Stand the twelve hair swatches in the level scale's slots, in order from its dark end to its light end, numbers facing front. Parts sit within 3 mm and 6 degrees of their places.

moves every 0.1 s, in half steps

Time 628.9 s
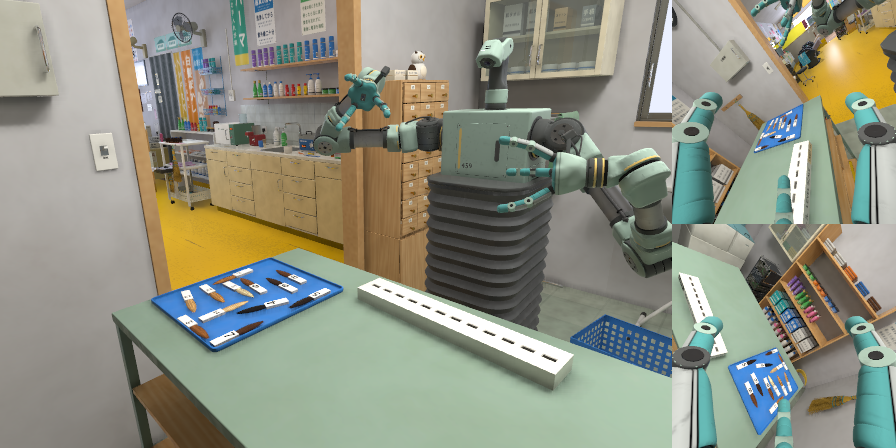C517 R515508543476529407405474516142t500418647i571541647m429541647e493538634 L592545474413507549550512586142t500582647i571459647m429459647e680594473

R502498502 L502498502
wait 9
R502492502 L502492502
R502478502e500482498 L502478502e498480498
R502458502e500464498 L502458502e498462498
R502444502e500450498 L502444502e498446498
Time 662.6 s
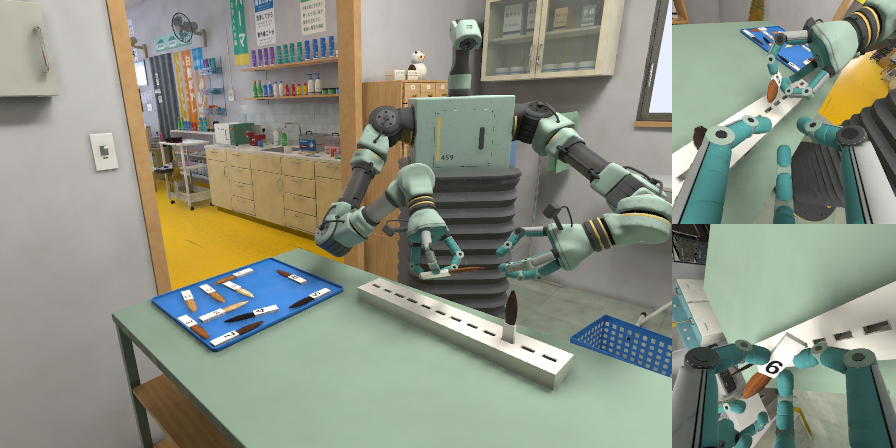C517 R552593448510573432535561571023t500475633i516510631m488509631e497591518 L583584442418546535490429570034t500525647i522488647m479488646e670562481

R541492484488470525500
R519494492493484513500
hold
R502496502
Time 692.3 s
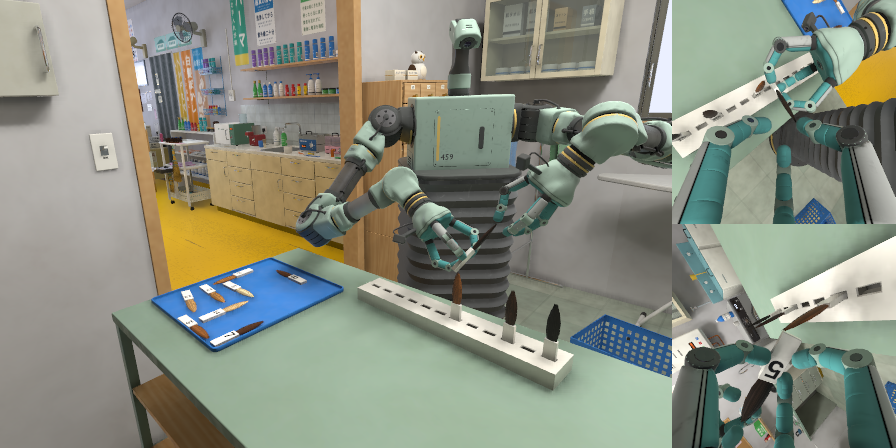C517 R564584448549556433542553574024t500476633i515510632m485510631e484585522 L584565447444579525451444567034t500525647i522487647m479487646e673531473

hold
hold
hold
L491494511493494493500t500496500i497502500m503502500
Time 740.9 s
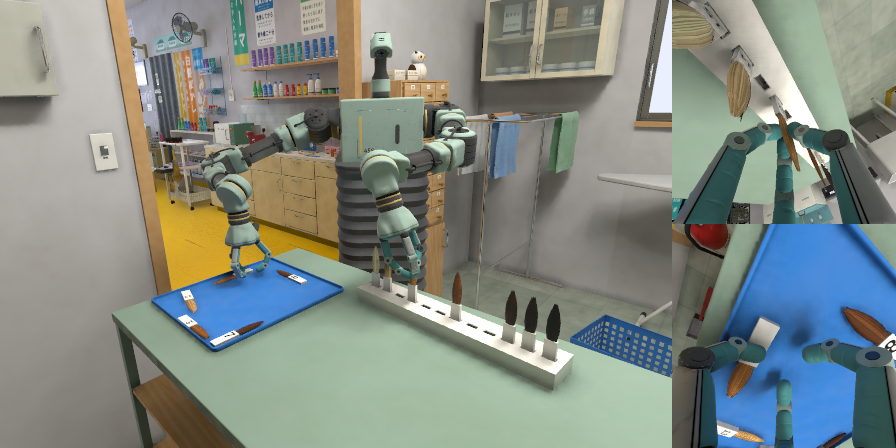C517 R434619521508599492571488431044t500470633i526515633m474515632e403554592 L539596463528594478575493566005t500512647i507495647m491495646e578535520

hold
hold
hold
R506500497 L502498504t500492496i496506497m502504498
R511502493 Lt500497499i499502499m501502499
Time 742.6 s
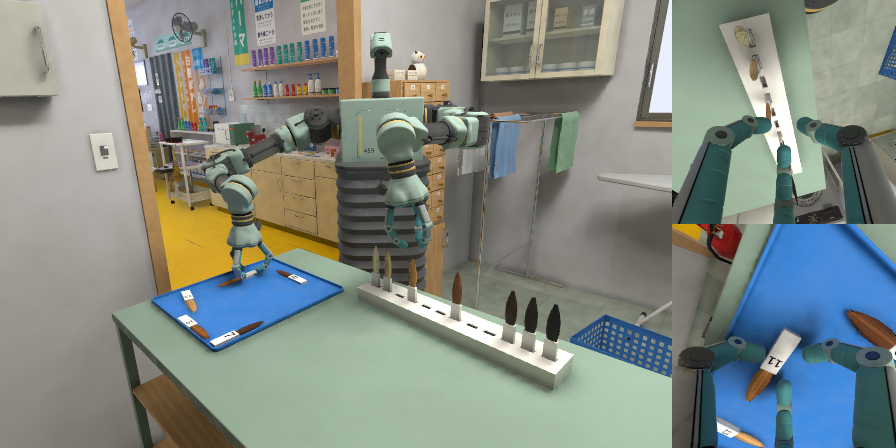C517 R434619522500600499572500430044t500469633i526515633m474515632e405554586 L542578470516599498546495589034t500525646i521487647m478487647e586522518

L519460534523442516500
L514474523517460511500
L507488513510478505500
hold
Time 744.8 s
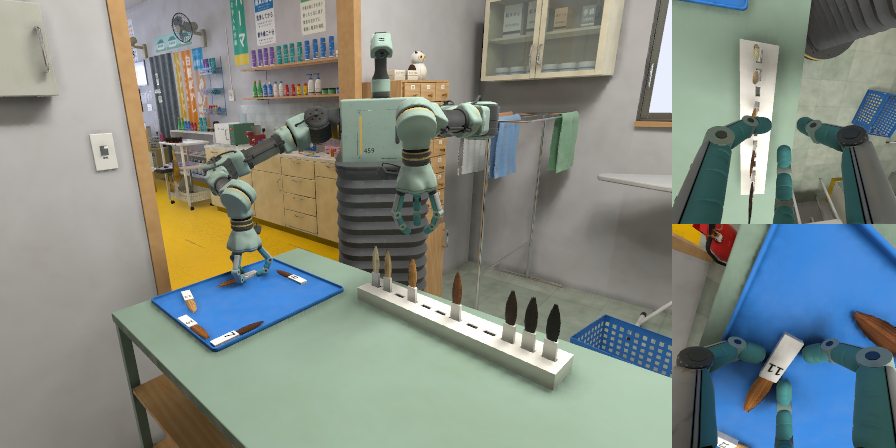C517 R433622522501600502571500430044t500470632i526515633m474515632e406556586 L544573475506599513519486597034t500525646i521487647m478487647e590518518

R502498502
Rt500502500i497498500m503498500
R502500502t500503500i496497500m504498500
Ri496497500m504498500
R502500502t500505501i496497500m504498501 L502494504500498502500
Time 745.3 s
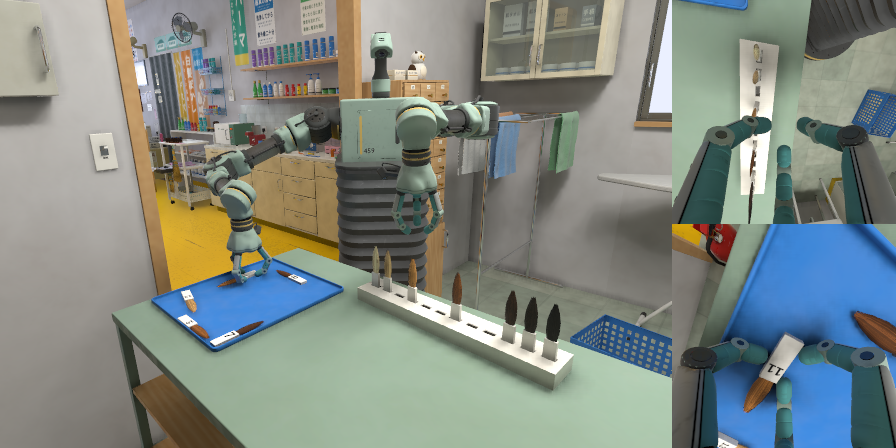C517 R433622522501600502571500429036t500472632i522513632m478513632e406556586 L544573475506599513519486597034t500525646i521487647m478487647e590518518

Ri496498500m503498501 L501492506500496502500
Rt500504500i496498500m503498501 L501492510499490506500
Rt500501500i496498500m504498500 L499494514499486510500
Rt500498500i500499500m504497500 L497496516499480514500
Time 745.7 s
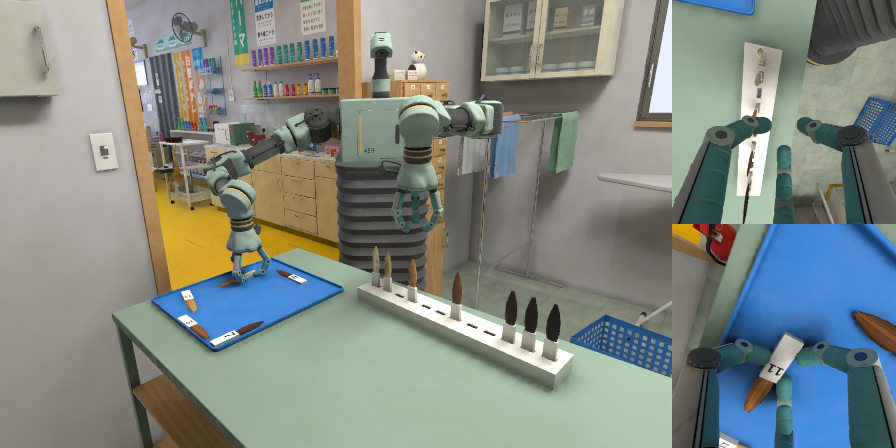C517 R433622521501600502571500429029t500476633i518511633m481511632e406556586 L543572476502599513514487598035t500525646i521487647m478487647e592517518

Ri501500500m504497500 L496498520501478516500
Rm504497500 L494498523502474518500
Rm504497500 L492498525504470520500
R502496504t500502500i499499500m500499500 L490498527504466522500
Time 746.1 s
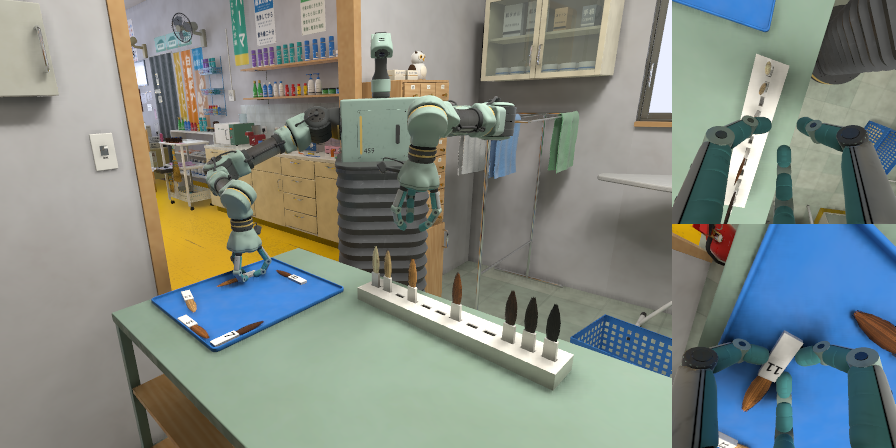C517 R434622521501600502571500429028t500474633i519511633m485509632e406556586 L541572480489599513499487599035t500525646i521487647m478487647e600518518

R504488504500498500500t500505499i496498498m502499499 L490500529506464526500
R510468501498492498500t500507497i493496496m504497496 L489502533508462527500
R518448496494482497500i493496496m506496495 L489502533511460529500
R539434487487460493500i495496497m506495496e501492490 L487502535513458531500
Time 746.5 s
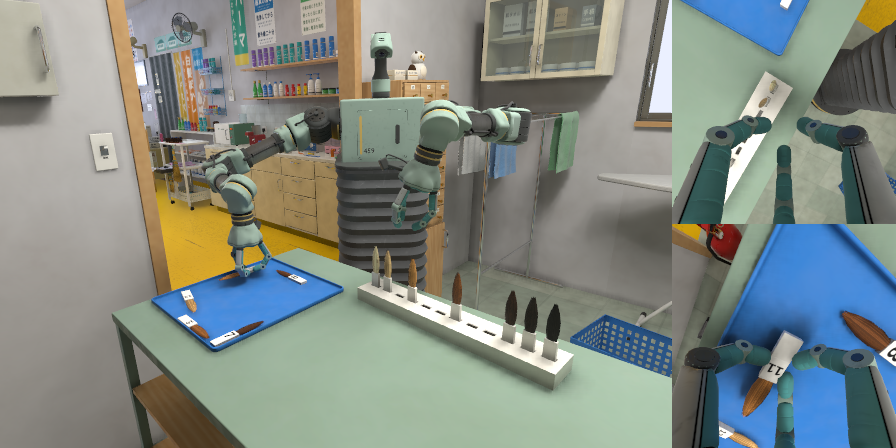C517 R435617521503600500575498434023t500476632i514510630m486510631e405554586 L538573485471595513479480596035t500525646i521487647m478487647e611522520

R563432481483436489500t500506498m505494497e507502485 L487504535515458531500
R582436473477416488500i499496499 L485504535519458531500
R592442470471404488500t500507497 L485506535521460530500
R596448468465400491500 L485506533521460532500
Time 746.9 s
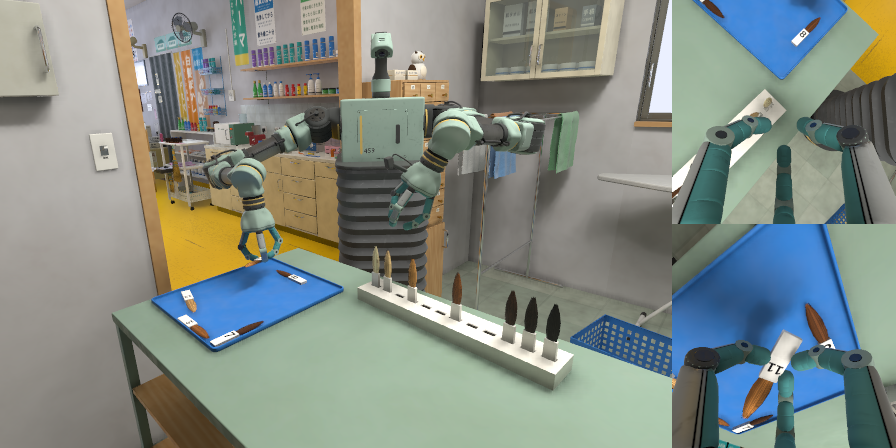C517 R449607516512599489597486479021t500476633i513509631m488510631e406555583 L535574490451586513461465585035t500525646i521487647m478487647e621528522

R597454466461398493500 L485506533523462532500
R598458468458400498500m502493497 L487504533523464530500
R598460468454400500500e536546473 L485504531522468528500
R598462468450402504500 L486504529522472526500
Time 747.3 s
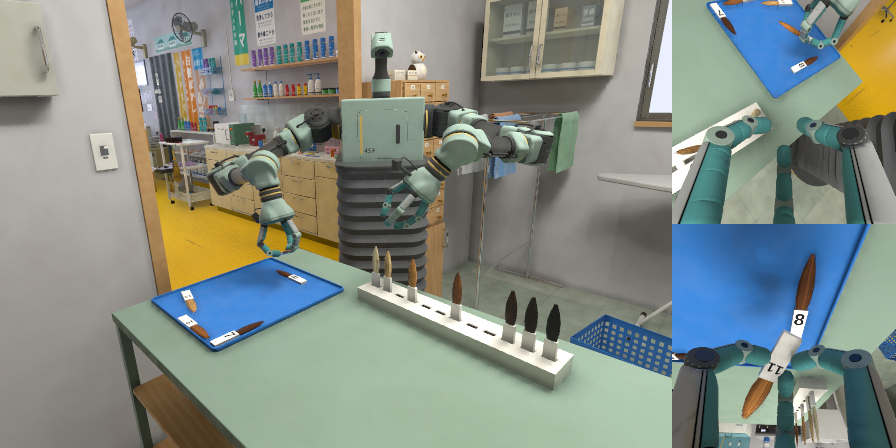C517 R466600509524594476590487541021t500476633i513509631m487510631e410560580 L531574496434574511452447570035t500525646i521487647m478487647e629536526

R597464466448404506500i500496500 L486504527522474524500
R600468467445406511500 L488506523520478520500
R600468467443408515500 L488506521518482519500
R598468468439410517500e560554469 L487504517515486517500
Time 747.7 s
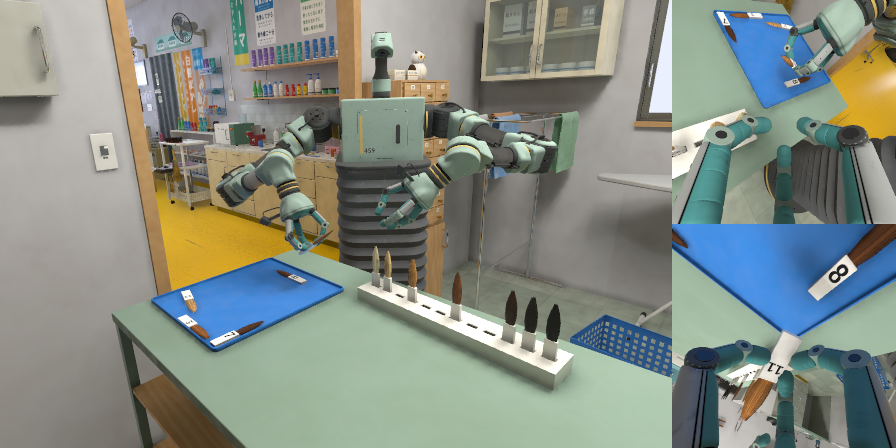C517 R483594503536586463554513583021t500476633i513509631m487510631e418568575 L529576499424564510451434557035t500525646i521487647m478487647e633542529

R596470468437414519500 L489502515513488515500
R586474471441424519500 L489504511511490511500
R574478476447438519500t500507496i501496499m502492497 L491504509509492507500
R555482483461456515500 L491502507
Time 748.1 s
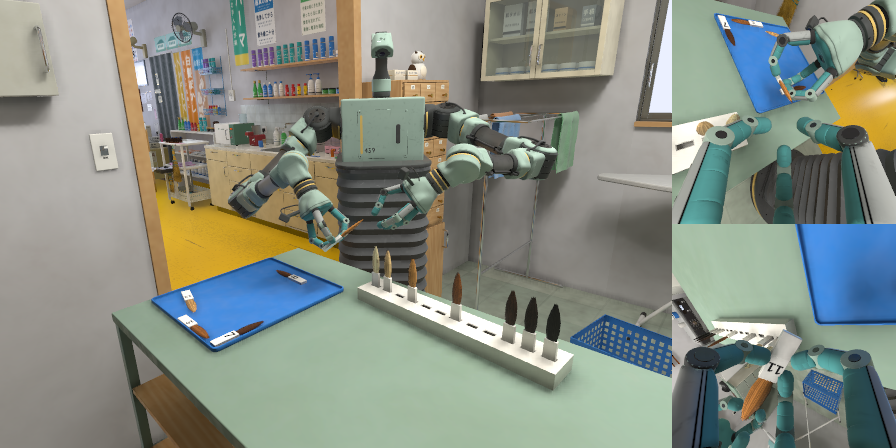C517 R498590497545576454512546588021t500476633i513509631m487509631e427576570 L527576501420559510453427549035t500525646i521487647m478487647e634546531

R535488489473472510500 L492500505502498502500
R518492496484484505500
Ri502496500
R502496502498498500500
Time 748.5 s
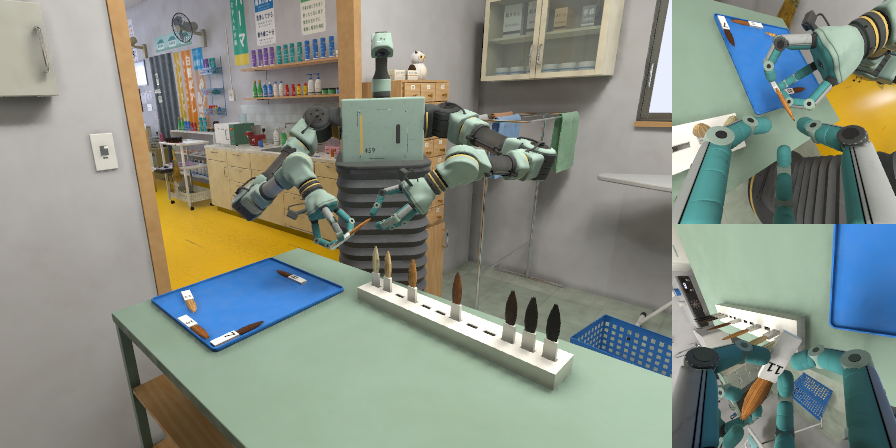C517 R501589496547574451502554584022t500476633i514509631m487509632e430578569 L526577501419558510453426549035t500525646i521487647m478487647e634547531

hold
Rt500507497i496497496m504496496
L500498502
hold
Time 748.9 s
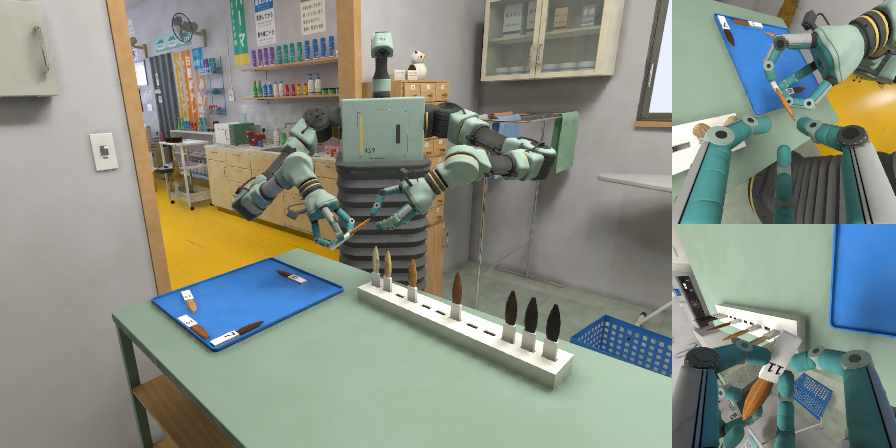C517 R501589496547574451502554584020t500476632i512510630m488510631e430578569 L526577501419558510453426549035t500525646i521487647m478487647e634547531

Ri498496498m503495497
R500498504 L498498502
hold
Ri500496499
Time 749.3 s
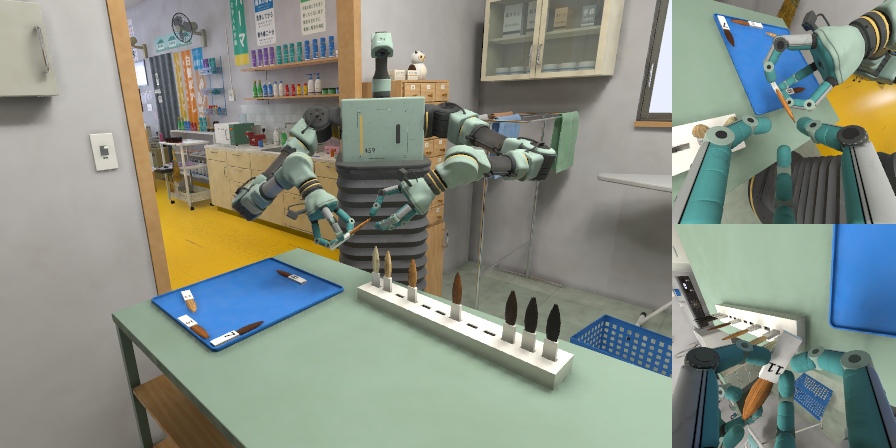C517 R501589496547574451502554584020t500476633i512510630m488510631e430578569 L525577501419558510453426549035t500525646i521487647m478487647e633547531

hold
hold
L493492507497494492500t500495500i496503500m505503500
L481490510495488486500
L460496507492486483500t500495500i496503500m505503500
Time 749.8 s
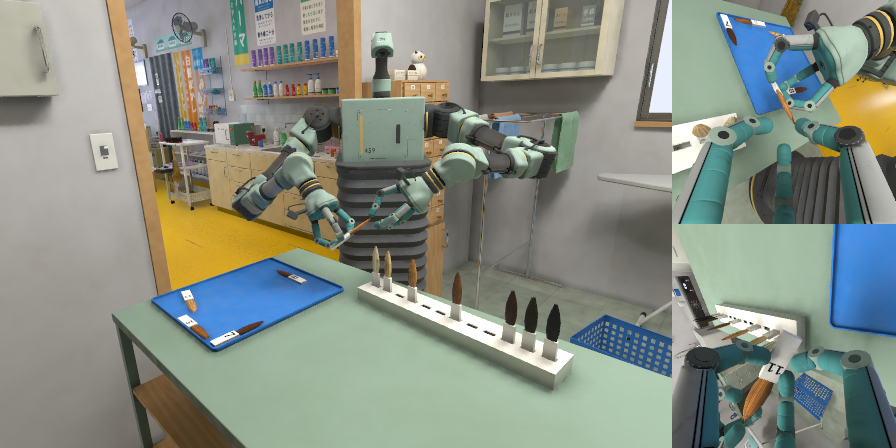C517 R501589496547574452502554584020t500476633i512510630m488510631e430578569 L524576501421561507449429548028t500522646i519489647m481489647e633544530

L446508499495488484500t500495500i495503500m505503500
Rm502494498 L439520489t500495500i495502500m505503500
L444524485t500495500i495503500m505503500
L463520489t500495500i495503500m505503500
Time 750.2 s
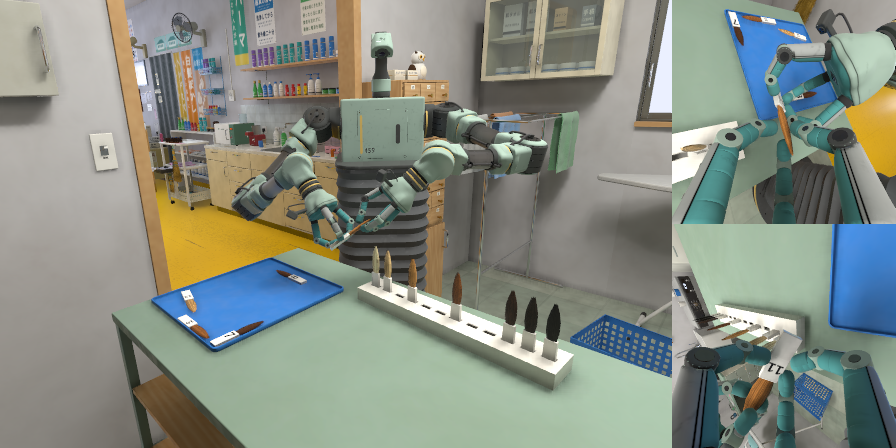C517 R501589496547574451502554584020t500476633i512510630m488510631e430578569 L515579499425567502442434547016t500516646i514492647m487492647e624542525

L482510496t500495500i495503500m505503500
Ri501495500m502493497 Lt500495500i495503499m506503499
Lt500499500i499501499m502501499
Lt500497498i495503497m506504496
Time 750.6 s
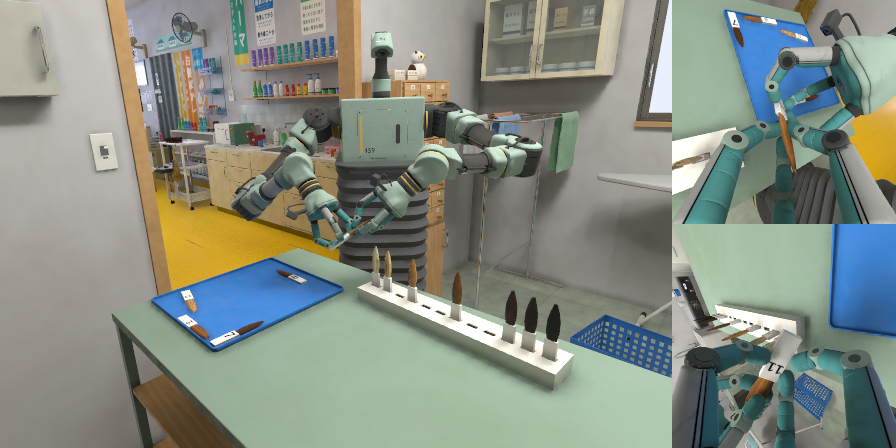C517 R501589496547574451502554584020t500476633i512509631m489510631e430578569 L512581498425566501442433547009t500513647i510494647m490494648e621543525

Lt500493496i491505495m509506494
Lt500492496i490506495m510507494
Rt500505497i500497499m502496498 Li492506495m508506495
Rt500502499i500499500m501498499 Lt500492496i495506496
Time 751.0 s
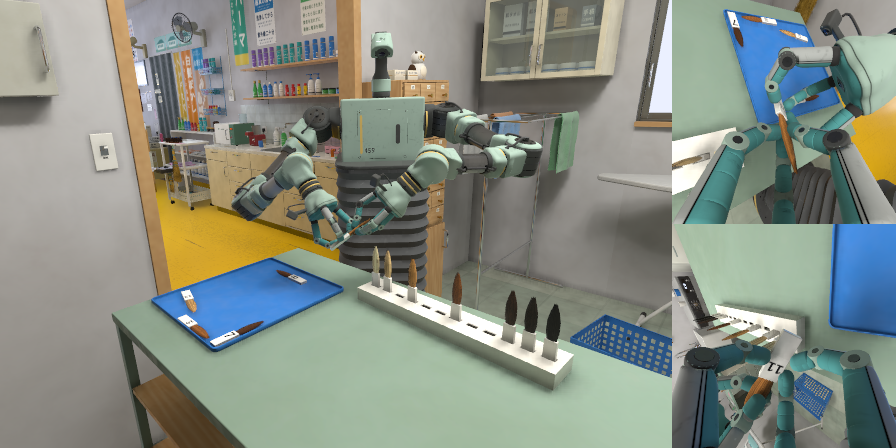C517 R501589496547574452503554584020t500476633i512509631m488510631e430578569 L512581498425566501442433547005t500512646i507494646m492494646e621543525

Rt500499500i501500500m499500500 L502498502498500498500t500493496m507506495
Rt500498500i502501500m498501500
R500496504t500497500i504502500m497502500
R493490509500502500500t500496500i504502500m496502500 L502496504500500500500
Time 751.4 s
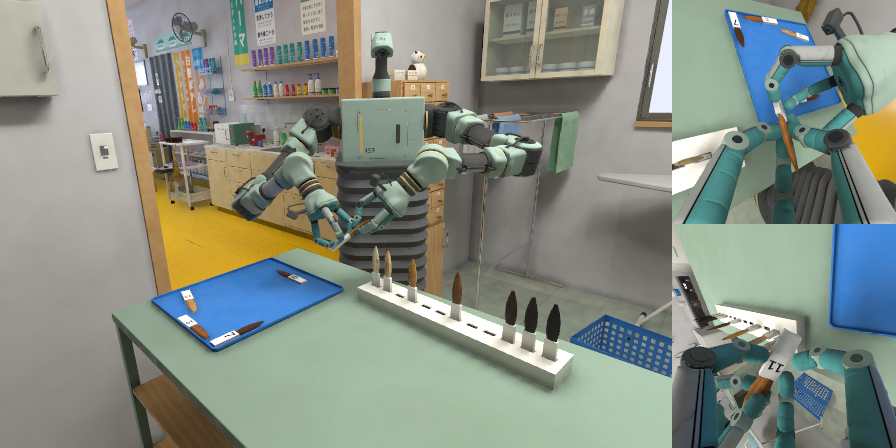C517 R501589496547574451502554584026t500473633i514511631m486511631e430578569 L512581498426567501441434547005t500513646i507495645m492495646e621543525

R479482512504504500500t500494500i511505501m489505501 L506492503498502500500i496506497m506506496
R447480515512510501500t500497500m489504501e467472509 L518486496489508493500
R415486513522518500500t500499500i508503502 L529480485477518484500
R382500510532530499500t500501500i504501501 L537478467459532469500
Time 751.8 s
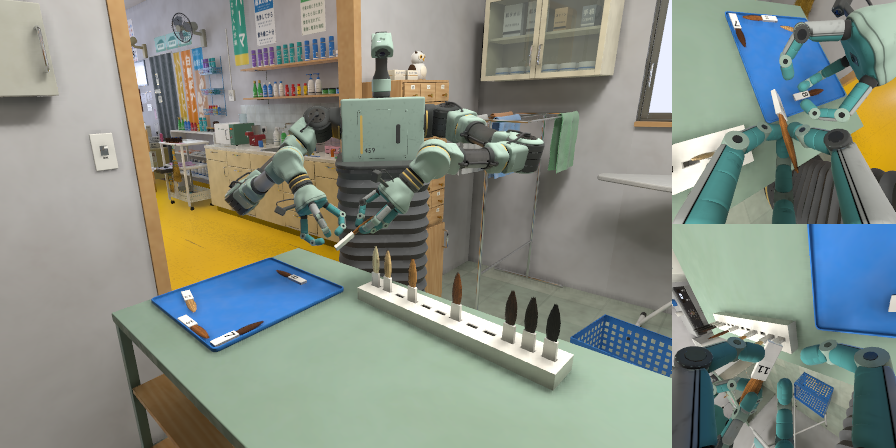C517 R491587498544578454509547588043t500469633i524515632m476515632e425574571 L516579497430571500441442556005t500513646i508495645m492495646e622540524

R360512504540538501500 L542478448444548459500t500492496i496506497m505507496
R347520499544544500500m499500500e446440523 L541480434437560449500
R345526495544546502500e457446516 L540482428439570445500
R347532493543548504500e469456509 L542486424443574441500
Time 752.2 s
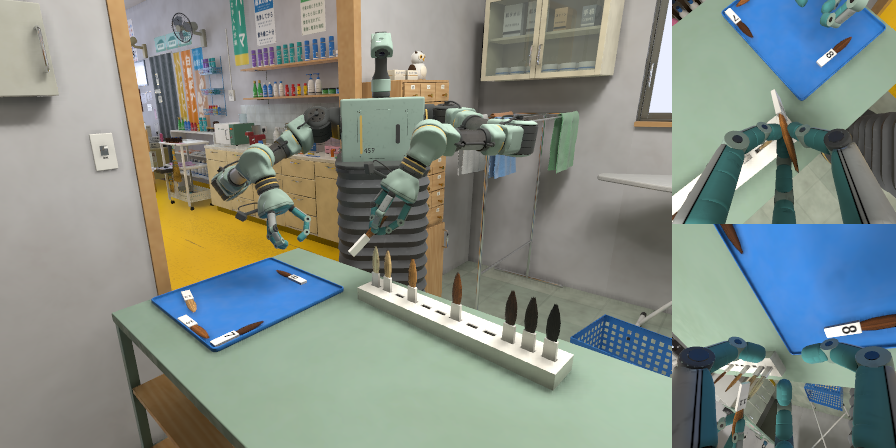C517 R464591498533588466532524592043t500470633i525515632m474515632e414564576 L523577485452587493457484589005t500513646i508495645m492495646e616529521

R349534493541550509500 L542488424449578438500
R351538493539550511500 L542492424456582435500
R353538491537552511500 L542494426464584433500t500491496i497507497m505506497
R353542491535552513500 L542500428472586430500
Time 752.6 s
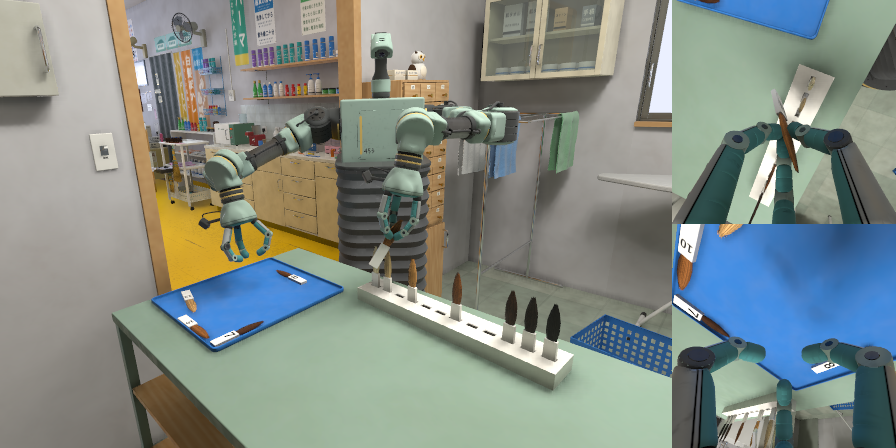C517 R438599496520596480558505581044t500470633i525515632m474515632e410557576 L531576471483597485504516599005t500513646i508495645m492495646e602521519

R352546489533554515500 L542506428480586429500
R354552488530554518500 L544514430488586429500
R360556488528552520500 L547526436494584430500
R379560492524546518500 L548548452501572438500i498506498m504507497
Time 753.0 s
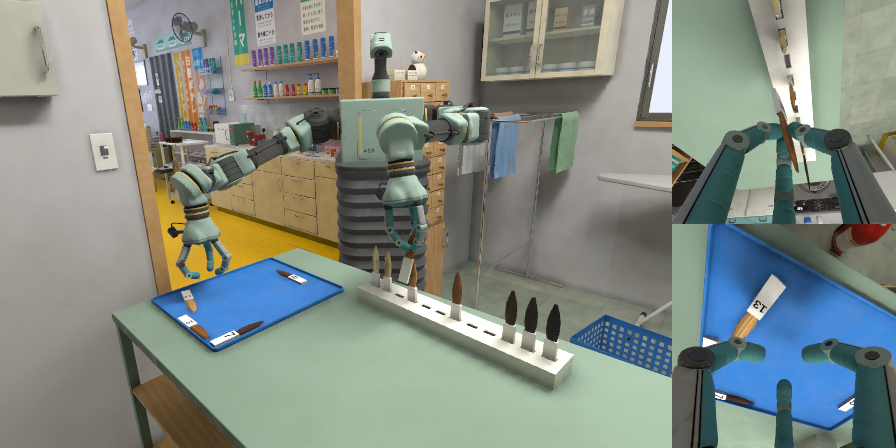C517 R412608494507600494580498560044t500470633i525515632m474515632e413554570 L539580459515597479558509581005t500513646i508496646m492495646e585521519

R405562494519536516500 L548564470504556449500
R442554497511524513500 L539564491503534468500
R472542498 L528550504
R492524503 L517528511500506496500
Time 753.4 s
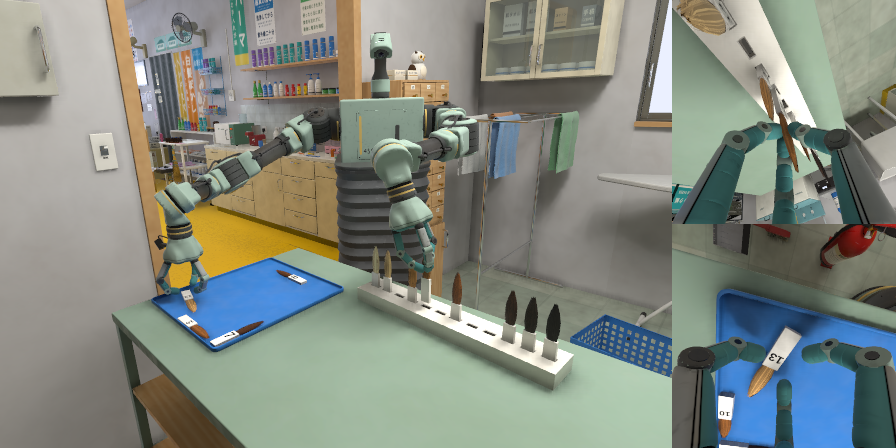C517 R401618493501600500588499548044t500470633i525515632m474515632e418555563 L545590456528593477573495568005t500513646i508496646m492496646e579528519

R500510504 L509510509
hold
hold
hold
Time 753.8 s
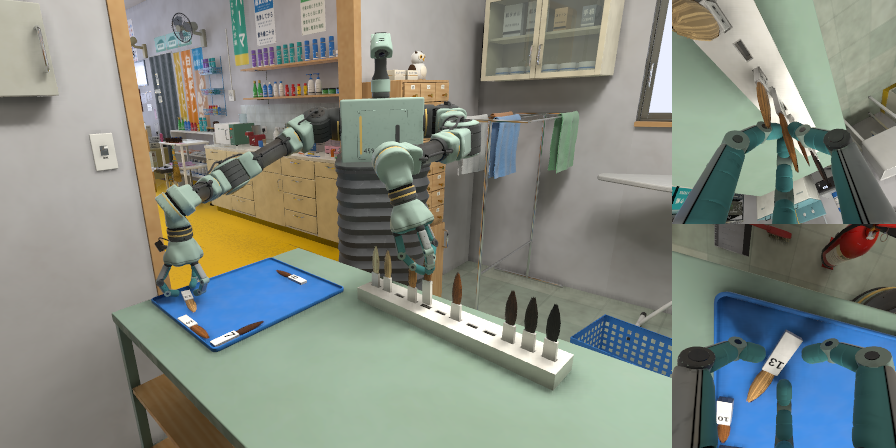C517 R401619494500600500588500548044t500470633i525515632m474515632e419555563 L545591456528593476573495568005t500513646i508496646m492496646e580529519

hold
hold
R506494503 L504496506
R506494503 L506496505
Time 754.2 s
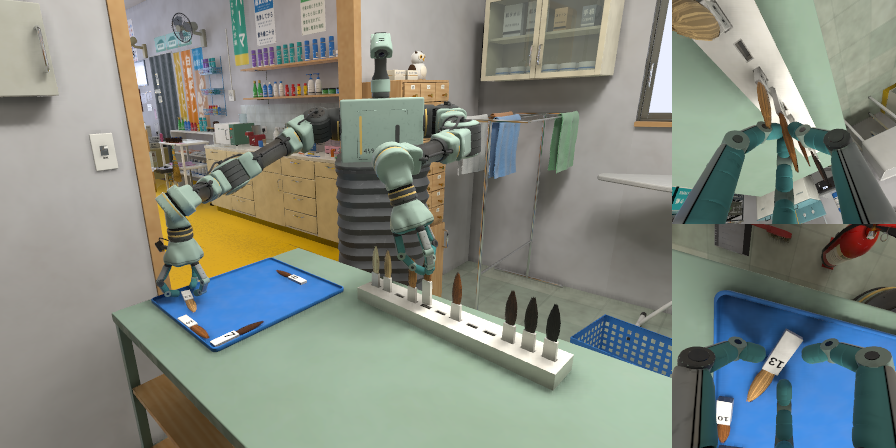C517 R401619493500600500588500548044t500470633i525515632m474515632e419556563 L545591456528593477573495568005t500513646i508496646m492496646e580529519

hold
R504494504
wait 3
R502496504500502500500
R502498504 L502498504498500502500
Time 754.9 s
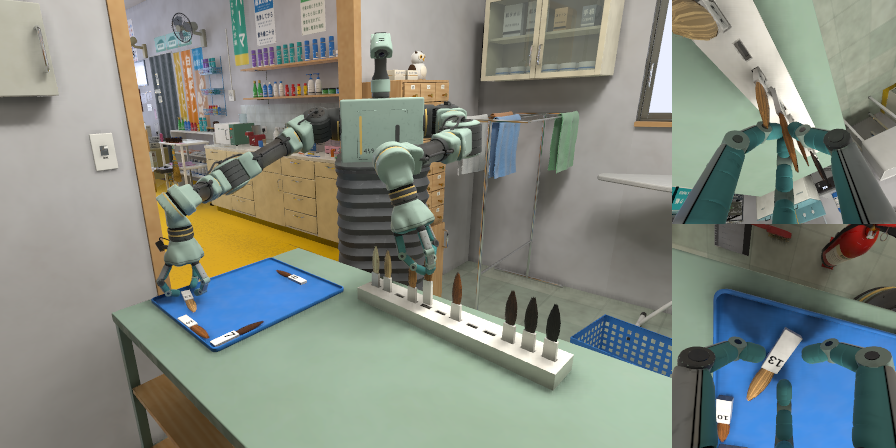C517 R401619493500600500588500548044t500470633i525515632m474515632e419555563 L546591456528593476573495568005t500513646i508496646m492496646e581529519

R504500504 L500498502
R504502504 L500500502496498504500
R504502504500502500500 L498500502
R504500504 L500504504
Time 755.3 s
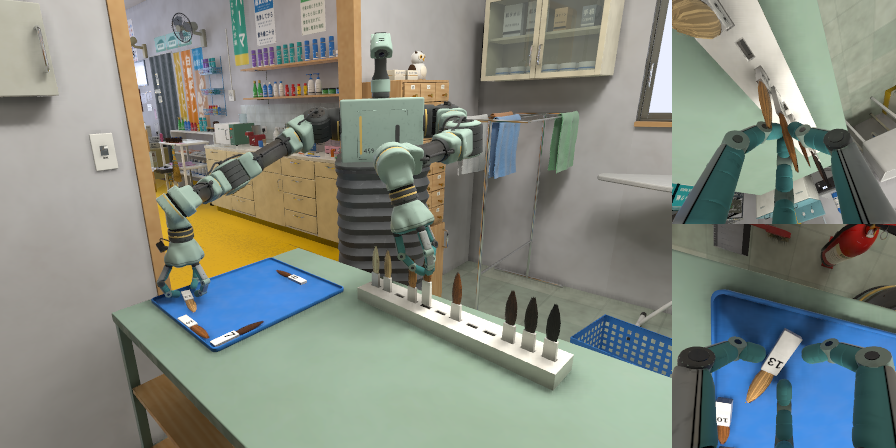C517 R401620493500600500588500547044t500470633i525515632m474515632e419556563 L545591456527593475573497568005t500513646i508496646m492496646e581529519

R504500504 L502508504
R504500504 L502512504
R504502504 L502512504
R502502504502500502500 L502512504
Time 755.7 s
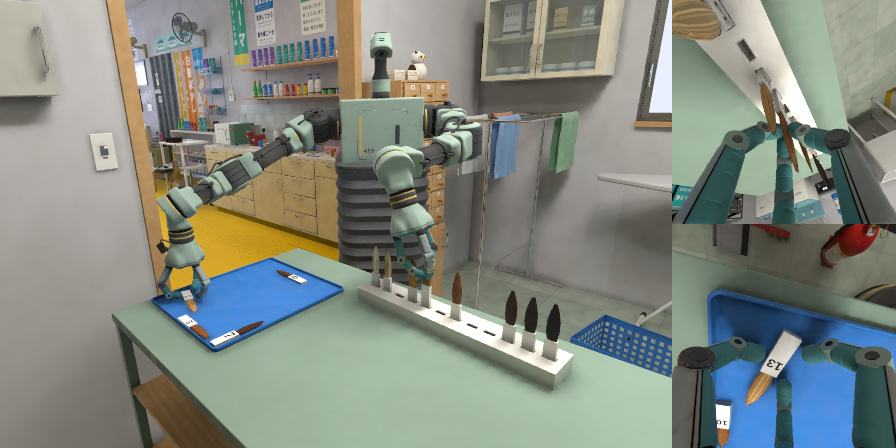C517 R401620494500600500589500546044t500470633i525515632m474515632e419556562 L545593456527593475573497569005t500513646i508496646m492496646e581530519

R502502504 L502510504
R502502502 L502512504
R502502504 L502512504
R502502504 L503512506
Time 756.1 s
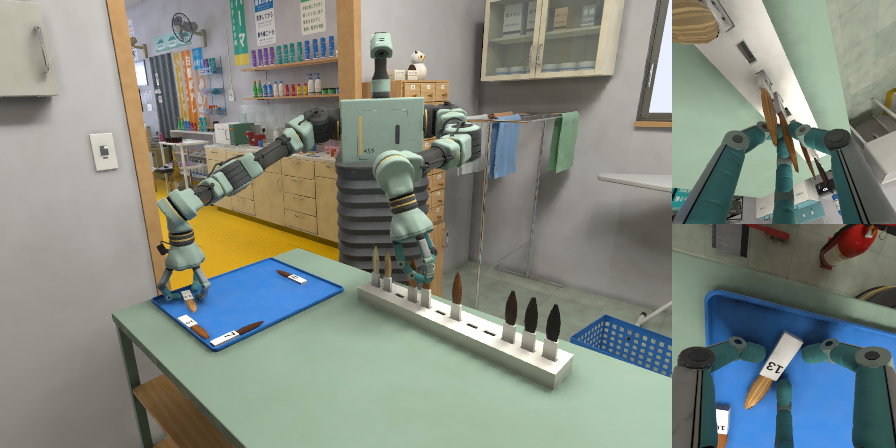C517 R401622493499600501589500546044t500470633i525515632m474515632e420556561 L545596456527593475573497569005t500513646i508496646m492496646e581532519

R504500504502500502500 L504508506
hold
L504500504
hold
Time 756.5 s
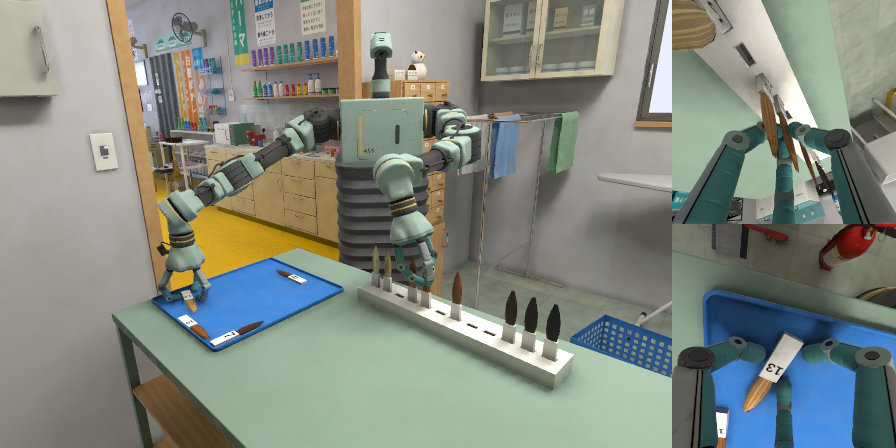C517 R401622493499600502589500546043t500470633i525515632m474515632e421556561 L545598456527593475573497569005t500513646i508496646m492496646e581533520

R502496504
Rm499500501
R502498504t500506500i496498500m504498501 Lt500494497i499503498m502504498
Lt500499500i500501500m500501500
R502500504t500506500i496498500m504497500 Lt500501500i501499500m499499500
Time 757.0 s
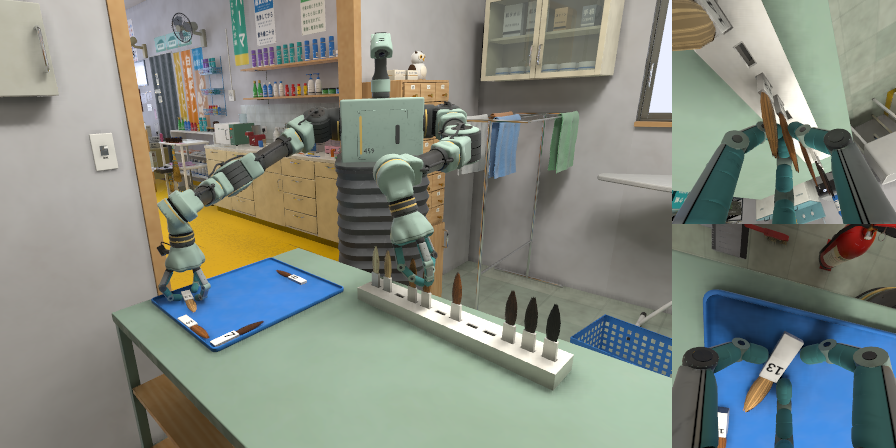C517 R401622493499600502589500546037t500474633i523513633m477514633e421556561 L545598456527593475573497569006t500514647i508495646m491495646e581533520

Rt500504500i496497500m504497500 Lt500503500i503499500m498499500
R502500504i496497500m504497500 L502496504t500504500i504498500m497498500
Rt500498500i496497500m500500501 Lt500507500i508496501m491496500
Ri495497500 L502490504t500509500i511494501m488493500
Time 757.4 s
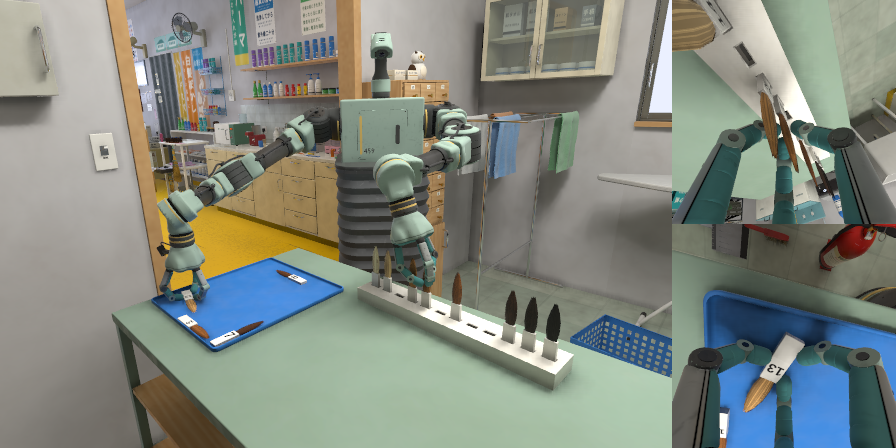C517 R401622493499600502589500546030t500476633i520512633m480512632e421556561 L545598456527593475573497569015t500519647i512493646m488493646e581533520

L502482504
Rt500503499i499499499m502498499 L502470504
Rt500505498i498498498m505497498 L503458506498498502500t500501500i503498500
R504498504t500507497i496497496m508495496 L501448510499492508500
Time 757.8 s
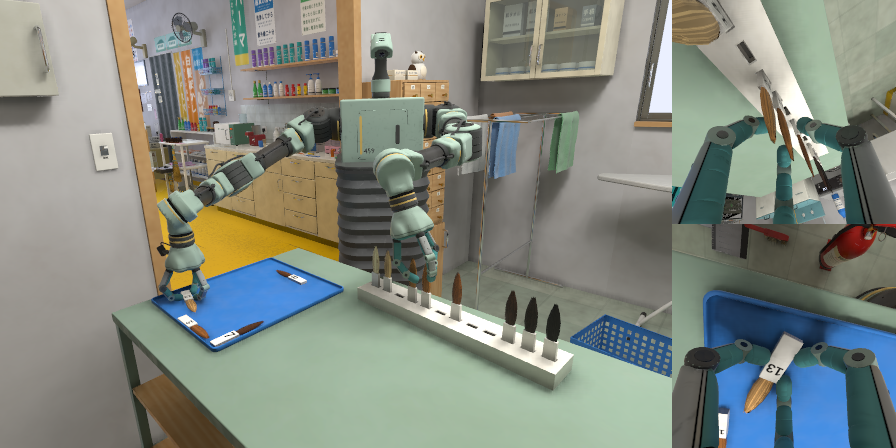C517 R401622493499600502589500546028t500476632i517510632m481511632e421556560 L545594456526593475573498569034t500525647i521488647m478488646e581531519

R504492504m506496497 L501438516499482516500
R510478503498498498500t500506498i495495497m505495498 L502436522500472526500
R520454500498496498500m503495498 L499440530501460536500
R544434496494490495500i497495498 L499446538504450544500
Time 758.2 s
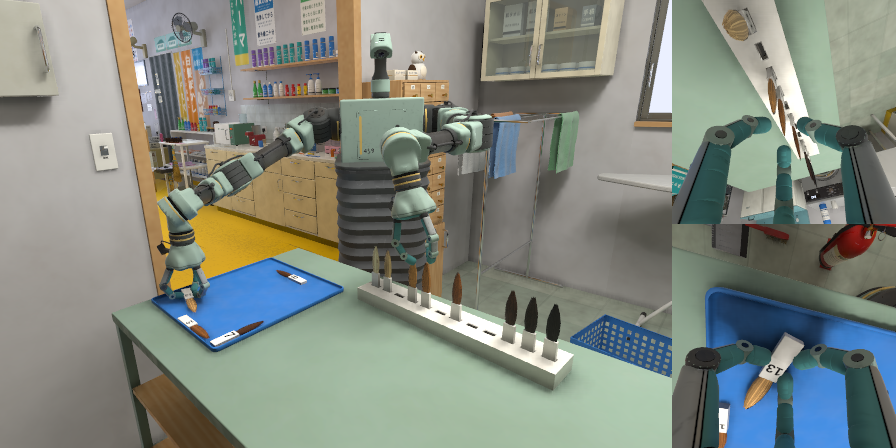C517 R402620493500600502588500547024t500476632i515510631m485510631e420556561 L544584459517596478562507578035t500525647i522488647m478487646e589524518

R580422493489480489500 L496452545508440551500
R614424492483470483500 L496458549515432555500
R638432494478460480500i498494497m501495498 L494464551521428558500e579490507
R650442495474456478500 L494470553527424558500
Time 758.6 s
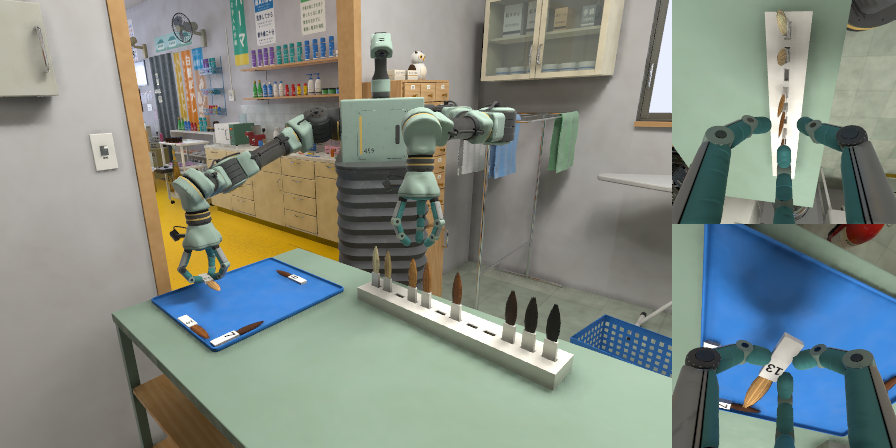C517 R419608491507600493580498560024t500476633i515510631m485510631e416555566 L542577467493599486524515596035t500525647i522487647m478487646e603521519

R654448495470454478500 L492474553533424557500
R658454494468454479500 L492480553539424555500
R658458494466456481500e520540498 L492484553545428552500
R660462494464456483500t500506497i499494498m500495499 L492488551550432548500
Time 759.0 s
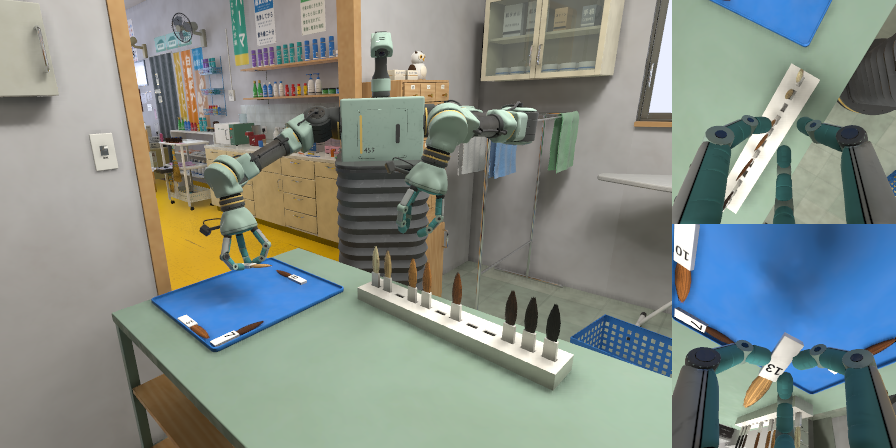C517 R446600490523595480561503580023t500476633i515510631m485510631e416559569 L540573476465593497477494597035t500525647i522487647m478487646e617522521

R658464494463456485500 L492490547552436544500
R660466494461456485500 L492492545551444538500
R658468494459458487500 L491494541549452534500
R660470496457460490500e562562479 L491496535547460528500
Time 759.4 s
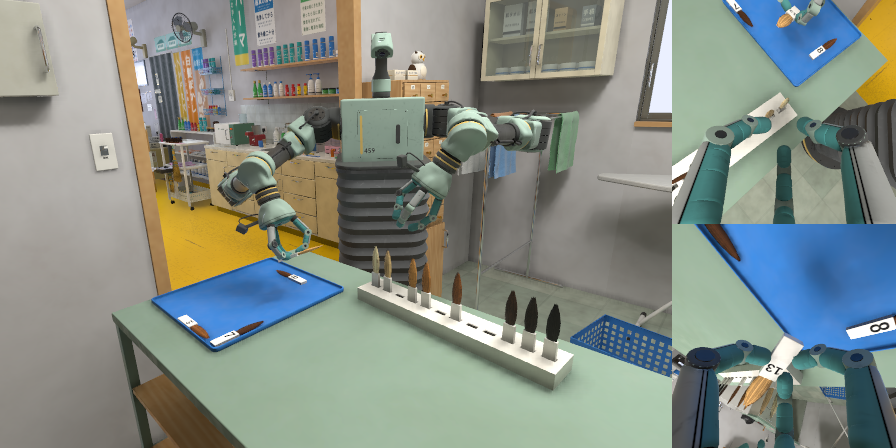C517 R473594488537587467539518590024t500476633i515510631m485510631e422567567 L537572484442581507451459577035t500525647i522487647m478487646e626528524

R658472496455460492500e574566476 L493500531542466522500
R652472495457464492500i500494498m499495498e580564477 L494500525536474519500
R638476496459468493500e579558479 L494502521529480516500
R614480498465476495500 L491502515521486512500
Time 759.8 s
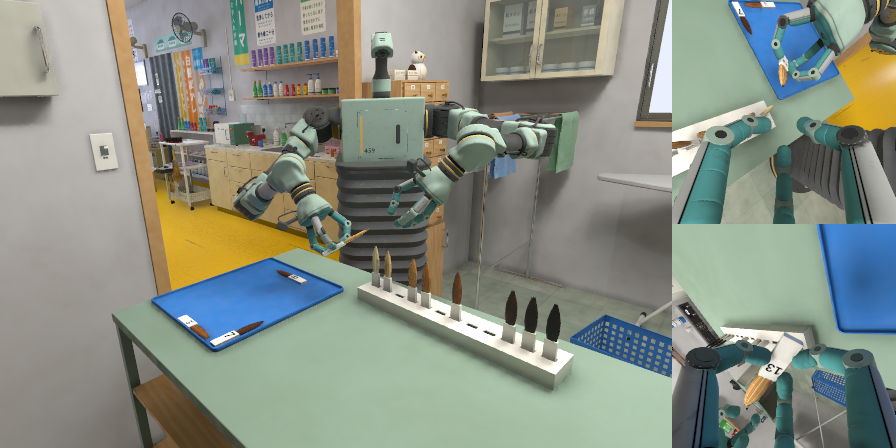C517 R500589486550575456520540589024t500476633i515510631m485510631e434577564 L536572488431571514446437556035t500525647i522487647m478487646e630532526

R580488501474482498500 L491504511513490507500
R548490500484490497500i495496497m504497498 L493500507506494503500
hold
hold
